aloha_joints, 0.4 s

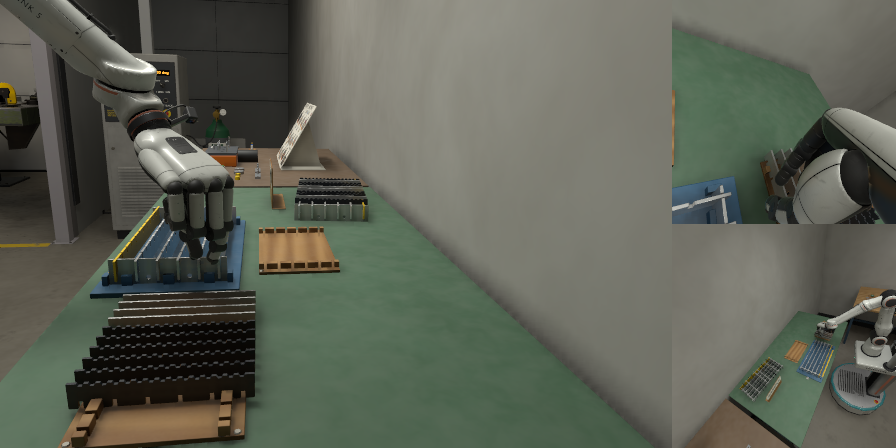R joints -2 4 130 -69 43 90, 545 -84 90, 2 -2 -100, 59 -80 3, 5, tips 22 47 177, 22 83 178, 9 62 105, -14 57 94, -30 56 85. Torso joints 524. Base. Camera 482 -863 344, 33 91 -26, 94 -34 2
[-0.040, 0.063, 2.276, -1.211, 0.753, 1.574, 0.04, 0.022, 0.047, 0.177, 0.022, 0.083, 0.178, 0.009, 0.062, 0.105, -0.014, 0.057, 0.094, -0.030, 0.056, 0.085, 0.524, 0.000, 0.000, 0.000]

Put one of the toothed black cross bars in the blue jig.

[0.076, 0.082, 2.257, -1.208, 0.812, 1.601, 0.00, 0.022, 0.054, 0.174, 0.024, 0.075, 0.176, 0.009, 0.062, 0.103, -0.014, 0.057, 0.091, -0.030, 0.056, 0.083, 0.524, 0.000, 0.000, 0.000]
